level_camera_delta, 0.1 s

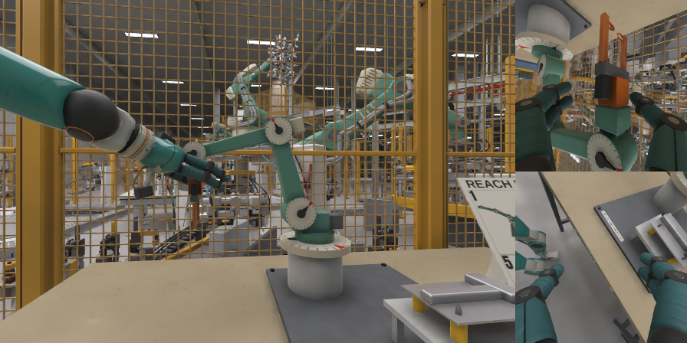R 285 139 81, -47 76 44, 39 -26 88, 109, tips 0 -64 145, 12 63 147, -12 63 147. L -119 22 501, 52 44 73, -82 1 58, 84, tips 0 51 146, 12 -50 147, -12 -50 147. Base. Head 20 0. Camera 279, 0 0 100, 100 0 0

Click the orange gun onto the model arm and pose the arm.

R500500500500500500501t500501501i500500500m500500499 L510502487495511506501t500500500i500499500m500500500 B500500500
